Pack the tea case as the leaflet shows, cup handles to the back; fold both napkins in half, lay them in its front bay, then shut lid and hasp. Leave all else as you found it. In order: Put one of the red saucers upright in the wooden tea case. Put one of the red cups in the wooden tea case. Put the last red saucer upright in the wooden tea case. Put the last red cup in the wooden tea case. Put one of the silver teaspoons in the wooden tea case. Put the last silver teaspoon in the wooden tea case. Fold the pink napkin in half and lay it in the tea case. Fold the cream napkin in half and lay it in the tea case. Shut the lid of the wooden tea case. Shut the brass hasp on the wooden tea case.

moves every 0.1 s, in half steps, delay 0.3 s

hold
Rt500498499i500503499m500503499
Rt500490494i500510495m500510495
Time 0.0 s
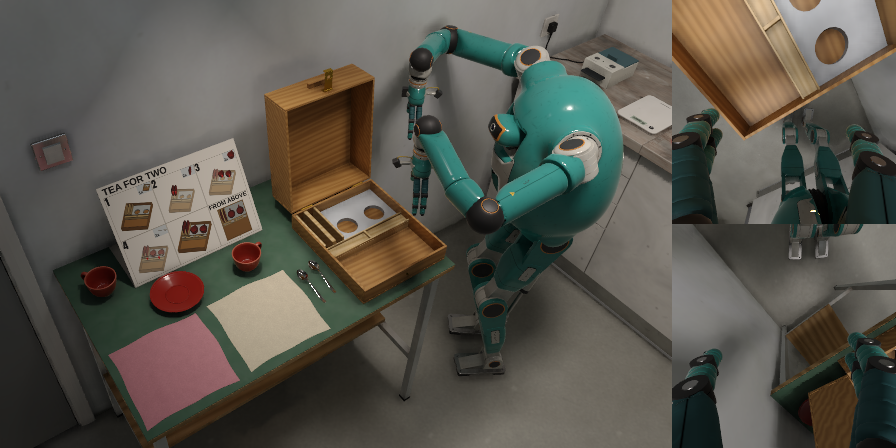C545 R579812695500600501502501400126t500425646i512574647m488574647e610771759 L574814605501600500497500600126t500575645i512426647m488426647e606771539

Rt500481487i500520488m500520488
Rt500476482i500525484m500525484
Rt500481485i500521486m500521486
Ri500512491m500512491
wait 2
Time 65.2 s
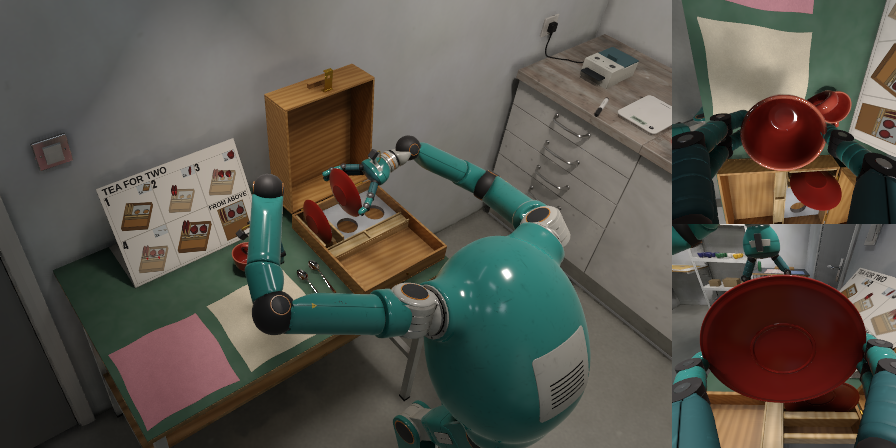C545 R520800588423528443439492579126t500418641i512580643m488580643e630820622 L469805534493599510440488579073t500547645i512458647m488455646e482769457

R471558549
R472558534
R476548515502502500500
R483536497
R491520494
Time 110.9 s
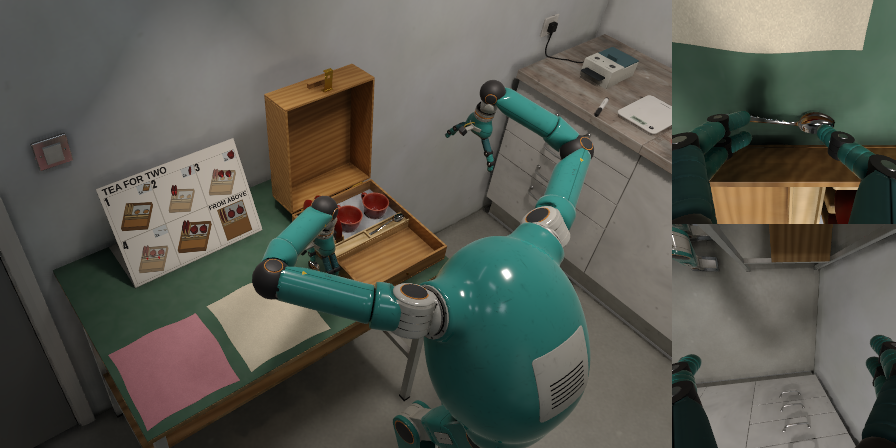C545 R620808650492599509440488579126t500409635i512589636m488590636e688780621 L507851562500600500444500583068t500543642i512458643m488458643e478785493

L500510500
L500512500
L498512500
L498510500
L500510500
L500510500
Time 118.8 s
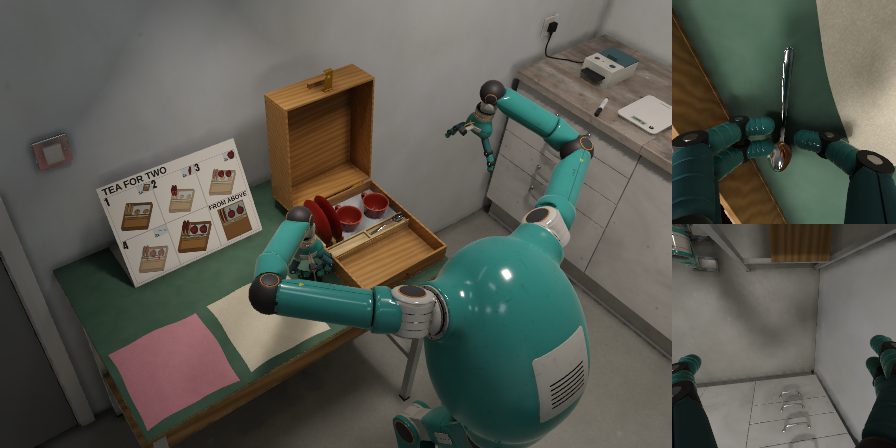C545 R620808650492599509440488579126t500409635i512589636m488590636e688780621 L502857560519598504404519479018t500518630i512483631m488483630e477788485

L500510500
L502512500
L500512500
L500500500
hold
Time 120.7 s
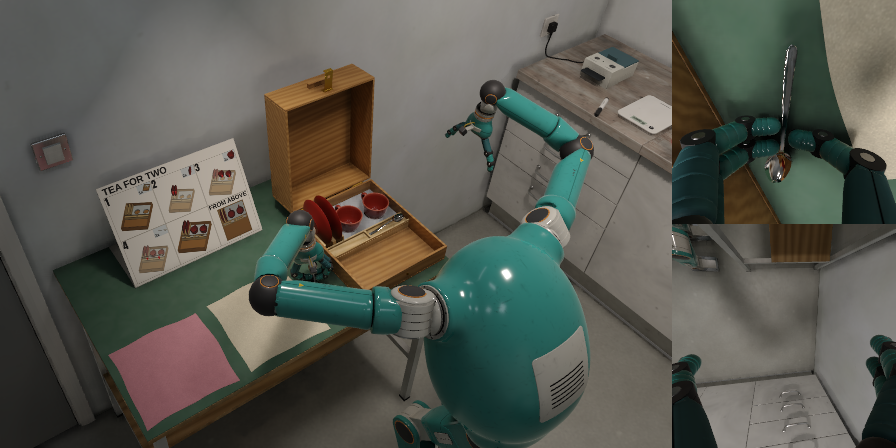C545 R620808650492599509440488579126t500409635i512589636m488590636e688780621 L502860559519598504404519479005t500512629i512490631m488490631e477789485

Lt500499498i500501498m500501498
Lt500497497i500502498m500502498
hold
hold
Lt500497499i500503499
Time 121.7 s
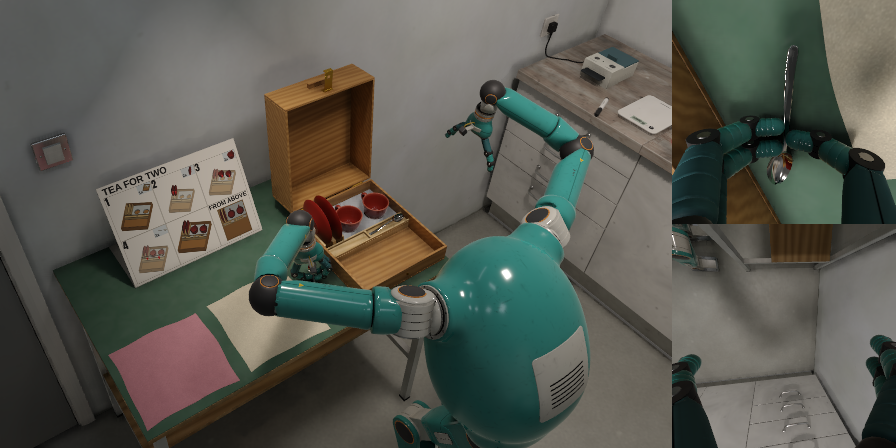C545 R620808650492599509440488579126t500409635i512589636m488590636e688780621 L502860559519598504404519479002t500510629i512492630m488492630e477789485

L485462497500502500500
L477446498500504502500
L480430500500510502500
L499416506501522506500t500497498
L521408514504534509500i500503499
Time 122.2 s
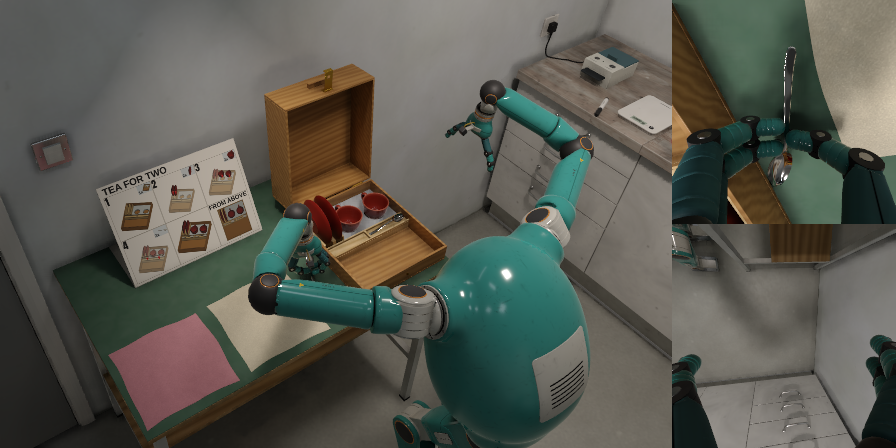C545 R620808650492599509440488579126t500409635i512589636m488590636e688780621 L499850559518598504404519480000t500510629i512493630m488493630e477785483

L541410522504542511500
L552422528504546511500
L569450537505552513500e515476566
L580478545505556515500e522482581
L587500548505556515500
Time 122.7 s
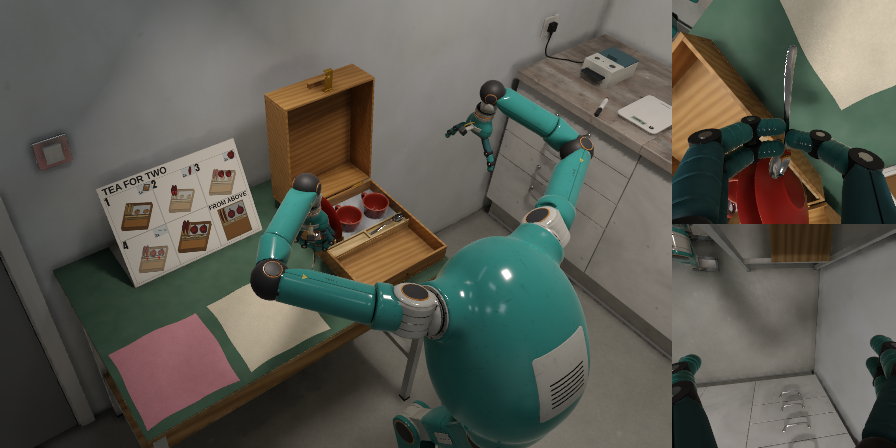C545 R620808650492599509440488579126t500409635i512589636m488590636e688780621 L505826564511599503401510514000t500510629i512494630m488493630e478777491

L585516546505556515500
L571536539505558515500
L556548534505554513500
L533558534504542509500
L511558537503528505500
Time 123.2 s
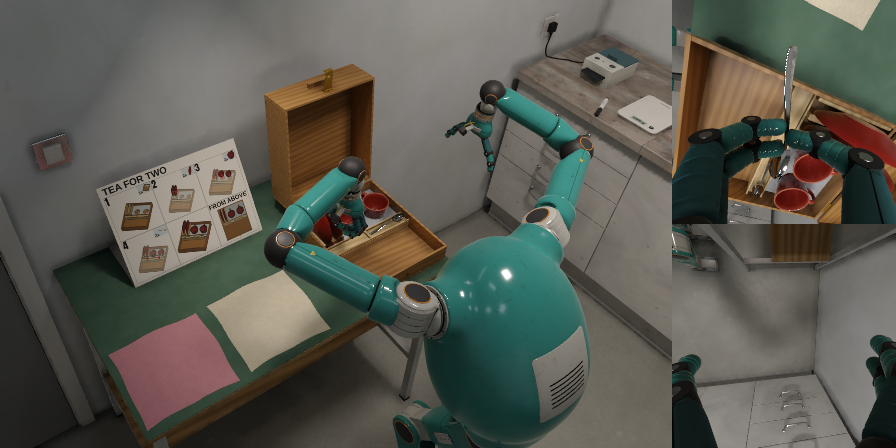C545 R620808650493599509440488579126t500409635i512589636m488590636e688780621 L527827576498600505423495563000t500510629i512494630m488493630e485776513

L494550534503514504500
L483536528502504502500
L487518515
hold
L500500500
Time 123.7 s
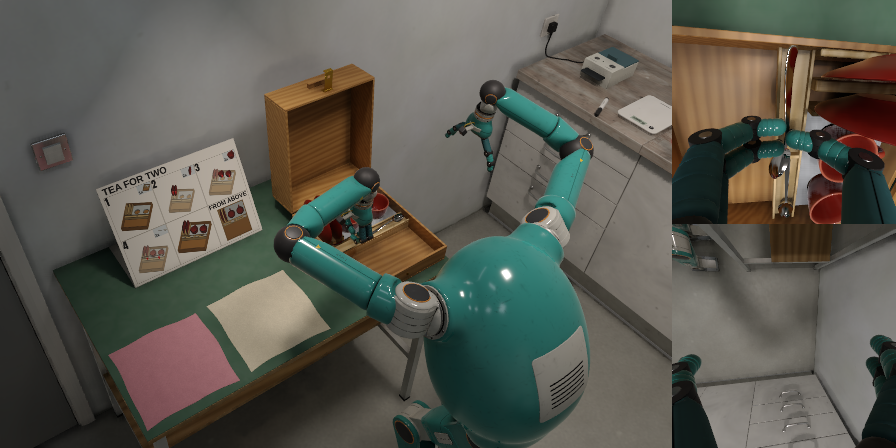C545 R620808650492599509440488579126t500409635i512589636m488590636e688780621 L529841585494599508440490579000t500510629i512494630m488493630e489784521

Lt500496498i500501500
L500502500
L496510503500496500500
L493518505502490500500
L495522507
L499522504
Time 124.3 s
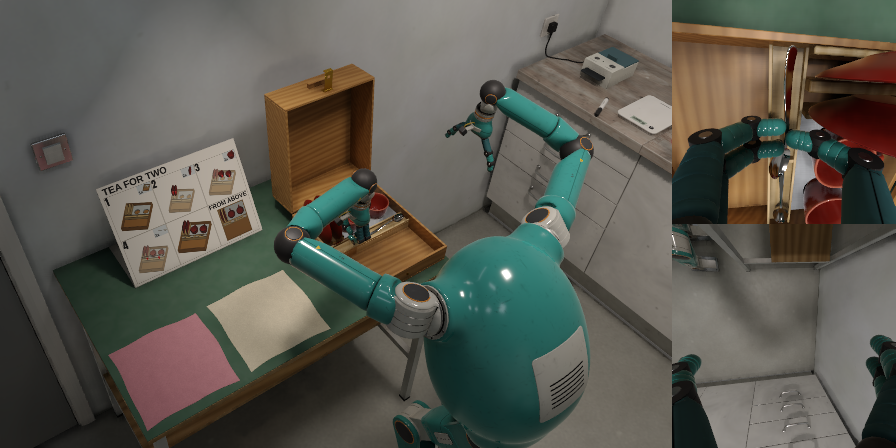C545 R620808650492599509440488579126t500409635i512589636m488590636e688780621 L529842586494599508440490579000t500510630i512493630m488493630e489785521

L500514500
hold
L500500500
hold
hold
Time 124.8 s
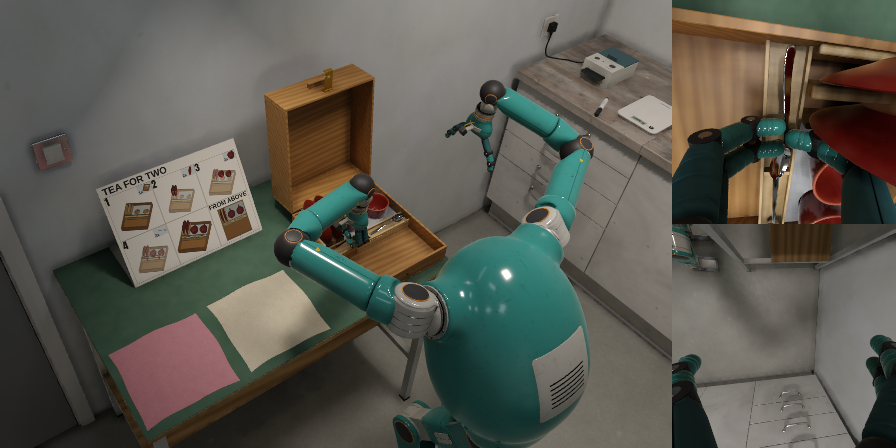C545 R620808650492599509440488579126t500409635i512589636m488590636e688780621 L528847587493599509436489576000t500510630i512493630m488493630e488787521

L500504500
L500510500
L500510500
L500500500
hold
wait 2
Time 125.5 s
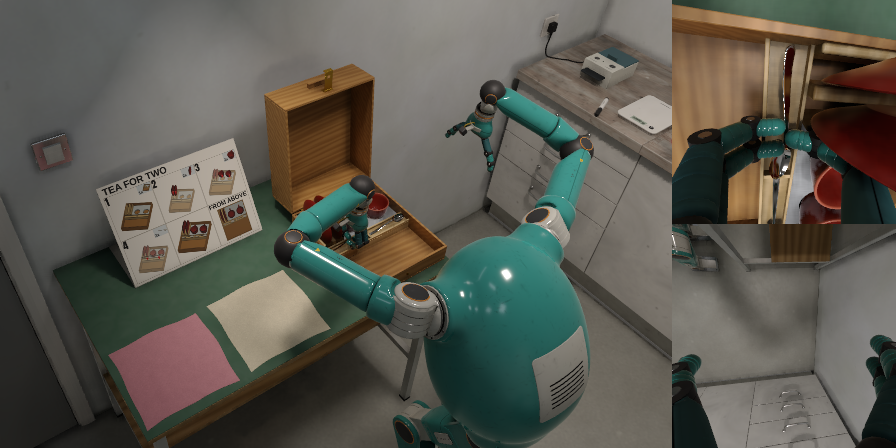C545 R620808650492599509440488579126t500409635i512589636m488590636e688780621 L528848587493599509436489576000t500510629i512493630m488493630e488788521

hold
Lt500496497i500502500m500501501
Lm500501500
Lt500498499i500501500
Lt500501500i500500499m500500499
Lt500502500i500499499m500498499
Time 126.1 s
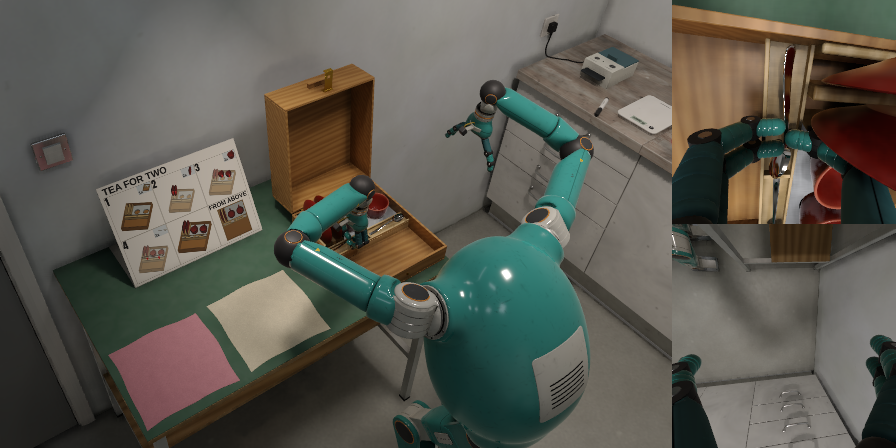C545 R620808650492599509440488579126t500409635i512589636m488590636e688780621 L528848587493599509436489576000t500510629i512493630m488493631e488788521

Lt500503500i500497500m500497500
Lt500505500i500495500m500495500
Lt500508500i500492500m500493500
Lt500508501i500494500m500493500
Lt500507501i500495501
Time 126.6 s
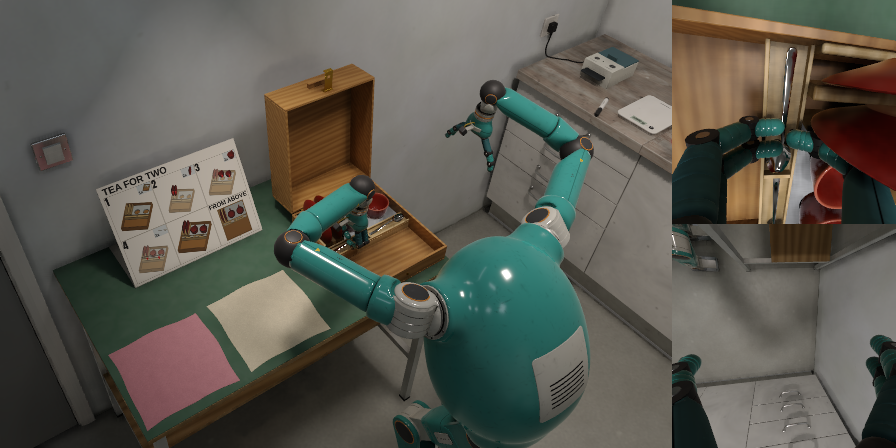C545 R620808650492599509440488579126t500409635i512589636m488590636e688780621 L528848587493599509436489576004t500512629i512491630m488491630e488788521

Lt500505501
Lm500499501
Lt500504502
Lt500503502
hold
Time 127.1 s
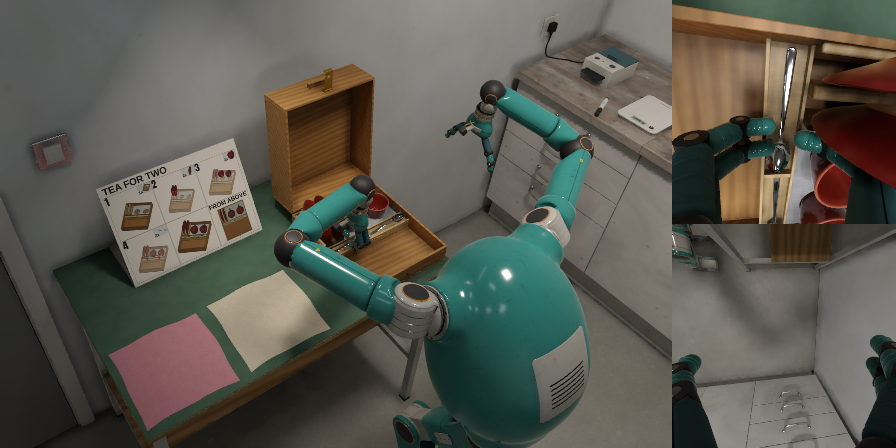C545 R620808650492599509440488579126t500409635i512589636m488590636e688780621 L528848587493599509437489576018t500518628i512484631m488484630e488788521

hold
Lt500502503
hold
Lt500501503
hold
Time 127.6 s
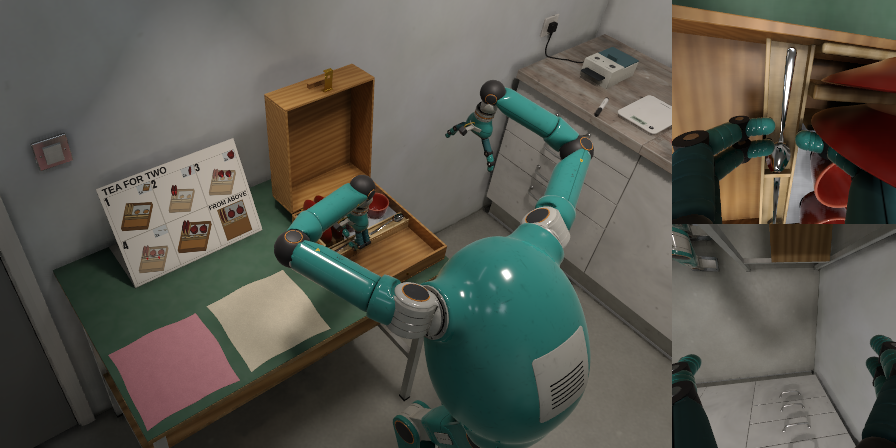C545 R620808650492599509440488579126t500409635i512589636m488590636e688780621 L528848587493599509437489576018t500519629i512484631m488484631e488788521

L500492498
L501476496498500498500
L506456491
L511442486t500498499
L520430476t500498498
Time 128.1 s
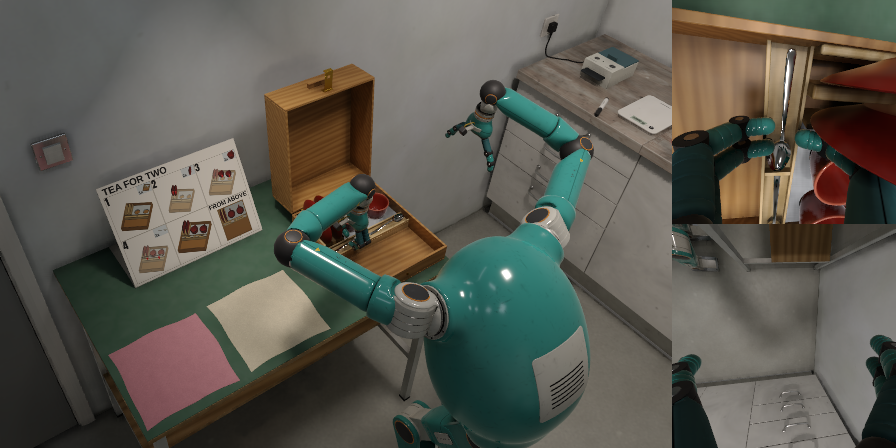C545 R620808650492599509440488579126t500409635i512589636m488590636e688780621 L528845586494599509436489577019t500520631i512484631m488484631e488787521

L526418466
L529414460t500499499
L531418459
L526430464
L519450474
